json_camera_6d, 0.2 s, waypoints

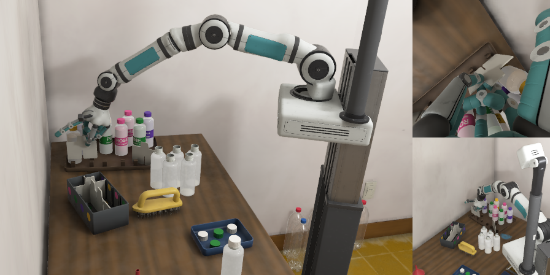R -434 18 1714, -38 86 33, -19 -42 89, 1, tips 0 -4 145, 112 -36 129, 6 9 145, -6 9 145, 20 7 93. Base. Camera 854, 6 -91 -41
{"arm": {"position": [-0.434, 0.018, 1.714], "rotation": [-0.905, -0.279, -0.319, -0.185, -0.417, 0.890], "gripper": 0.001, "thumb": [0.000, -0.004, 0.145], "index": [0.112, -0.036, 0.129], "middle": [0.006, 0.009, 0.145], "ring": [-0.006, 0.009, 0.145], "little": [0.020, 0.007, 0.093]}, "base": [0.000, 0.000, 0.000]}

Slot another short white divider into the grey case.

{"arm": {"position": [-0.434, 0.014, 1.713], "rotation": [-0.906, -0.279, -0.319, -0.185, -0.417, 0.890], "gripper": 0.000, "thumb": [0.000, 0.012, 0.133], "index": [0.112, -0.036, 0.129], "middle": [-0.003, -0.004, 0.135], "ring": [0.003, -0.003, 0.135], "little": [0.020, 0.007, 0.093]}, "base": [0.000, 0.000, 0.000]}
